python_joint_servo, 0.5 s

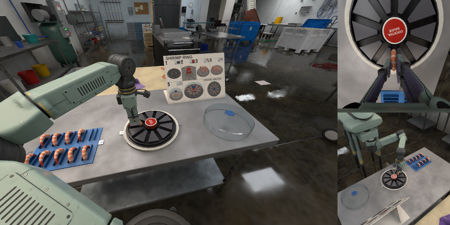R joints -62 111 78 104 67 96 44, 685 49 932, 0 0 -100, -100 0 0, 12. Torso joints 571. Base. Camera 240 -18 1312, 76 -17 -63, -21 -98 0
arm.servo_j([-1.088, 1.935, 1.355, 1.818, 1.162, 1.680, 0.774])
arm.gripper.move(0.012)
torso.move(0.571)
base.move(0.000, 0.000, 0.000)

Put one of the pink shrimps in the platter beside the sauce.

arm.servo_j([-1.091, 1.914, 1.379, 1.842, 1.187, 1.655, 0.776])
arm.gripper.move(0.007)
